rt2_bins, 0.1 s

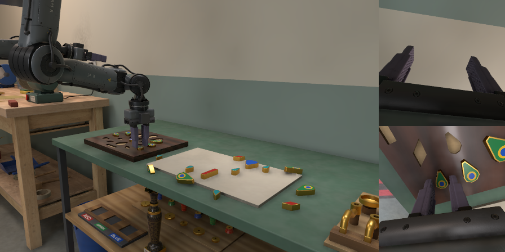R 306 -189 43, -1 0 -100, 98 -18 -1, 28. L 413 246 340, 98 -3 -17, 4 100 4, 94. Base. Camera -305 -985 323, 72 66 -21, 68 -74 1

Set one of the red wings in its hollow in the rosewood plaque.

0 131 123 134 128 128 130 179 128 128 128 128 128 128 0 128 128 128
